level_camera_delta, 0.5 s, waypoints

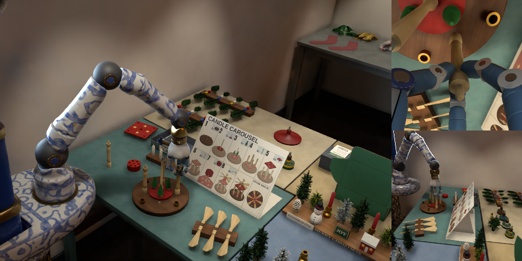R 20 1054 1438, 5 100 2, 87 -5 48, 8, tips 0 -11 145, 11 7 146, -10 7 146. Base. Camera 1937, 4 51 86, 100 -9 0

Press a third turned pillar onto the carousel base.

R500510500500500500536t500531477i459477456m541478455
